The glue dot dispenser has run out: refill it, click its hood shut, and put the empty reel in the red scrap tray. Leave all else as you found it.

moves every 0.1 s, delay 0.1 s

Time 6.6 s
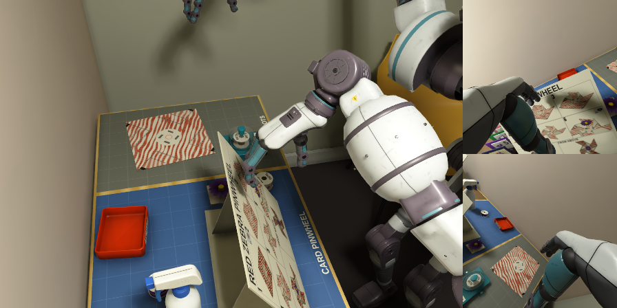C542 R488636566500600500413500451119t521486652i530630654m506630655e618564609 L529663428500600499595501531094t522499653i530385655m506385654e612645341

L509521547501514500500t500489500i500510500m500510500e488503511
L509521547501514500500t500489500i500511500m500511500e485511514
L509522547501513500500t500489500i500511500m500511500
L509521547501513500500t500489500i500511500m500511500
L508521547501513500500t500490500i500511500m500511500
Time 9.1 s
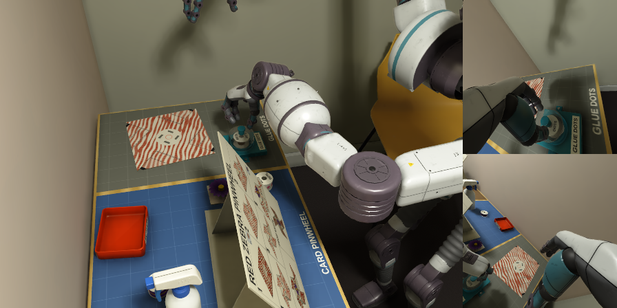C542 R488636566500600500413500451119t521486652i530630654m506630655e618563609 L511712528500600500576500435038t522471653i530413654m506413654e574658404

hold
hold
L500508500
L501516501
L501520501
L500518501
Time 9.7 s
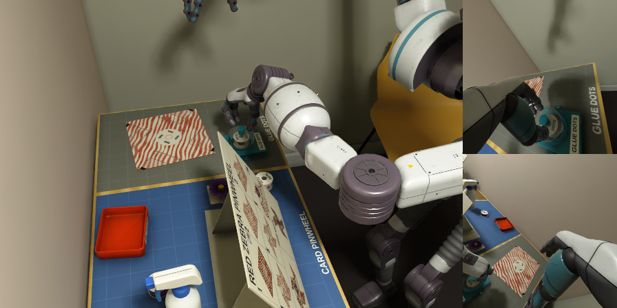C542 R488637566500600499413500451119t521486652i530630654m506630655e618563609 L512717528500600500576500435038t522471653i530413654m506413654e575662404

L500514500
L500509500
L500505500
hold
L500504500500500499500
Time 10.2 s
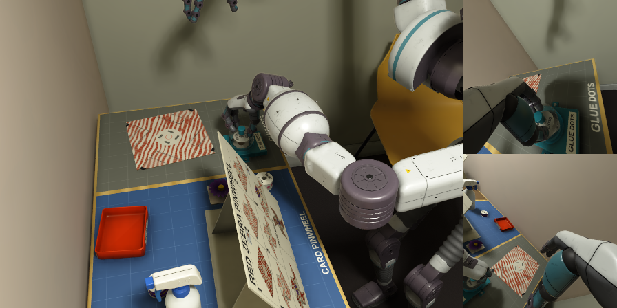C542 R488636566500600500413500451119t521486652i530630654m506630655e618563609 L512721529500600500576500435038t521471653i530413654m506413654e575664404

Lt500501500
hold
Rt500501501i500499501m500498500 L500503500t500499500i500501500m500502500
Rt500505501i500495501m500495500 L501501500t500496500i500504500m500505500
Rt500508501i500492501m500492500 L501499500
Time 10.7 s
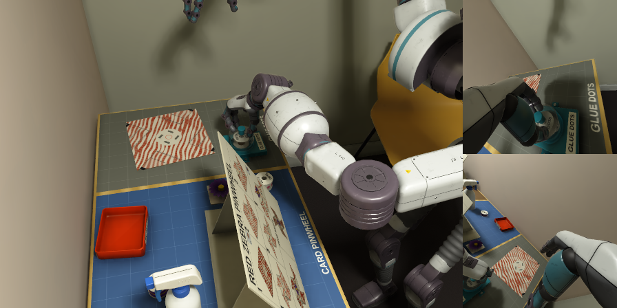C542 R488637566500600500413500451119t521488652i530627655m506628654e618563609 L512721529500600500576500435036t521470653i529413654m506415654e575665404

Rt500511501i500491500m500490500 Lt500496500m500505500e499495499
Rt500512501i500495499m500489500 L500499500t500497500i500504500m500505500
Ri500497498m500489500 Lt500497500i500504500m500505500
Ri500496499m500489500 Lt500497500i500504500m500505500
Rt500501498i500493499m500489500 Lt500497500i500504500m500505500
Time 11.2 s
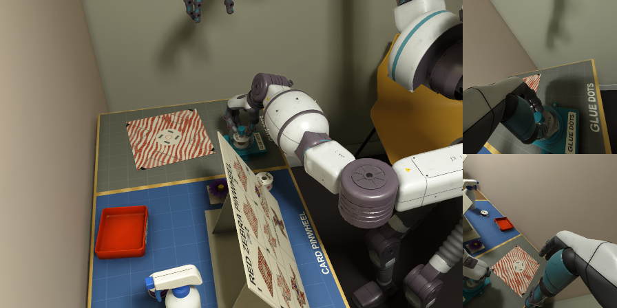C542 R488636566500600499413500451090t521503654i530615655m506611654e618564609 L512720529500600500576500435024t521465653i529420654m506422655e575663404

Rt500504499i500491500m500489500 Lt500496500i500504500m499500500
Rt500508500i500490500m500495500 Lt500496500i500504500m500499499
Rt500510500i500495500m500496500 Lt500496500i500499500
Rt500504500i500496500 Lt500496500
Rt500503500i500497500 L500499499t500496500
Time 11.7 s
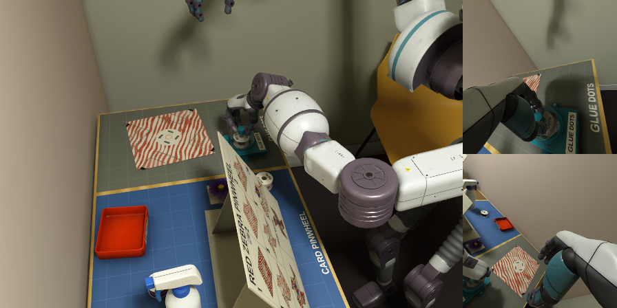C542 R488637566500600499413500451071t521511654i530604655m506602655e618564609 L512720529501600500576500435019t522461653i529421655m506422654e575663404

Rt500503500 L500497499t500492498i500508498m500503499
Rt500506500i500496500m500498500 L500494500t501482494i500516496m500507498
Rt500500499i500499500m500501500 L500492500t502474490i500522493m500511496
Rt500500499m500501500 L500492500t503478491i500517494m500507497
Rm500501500 L500493500t502483494i499513496m500505498
